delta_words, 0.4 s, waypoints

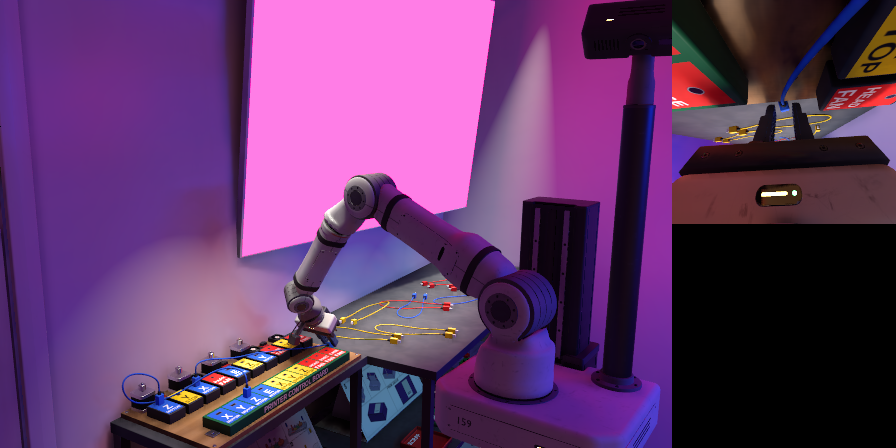R -18 628 1646, 35 75 56, -84 -1 54, 22. Base. Camera 654, 0 18 98, 100 0 0

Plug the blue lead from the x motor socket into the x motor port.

R right 0 close 22 B500500500
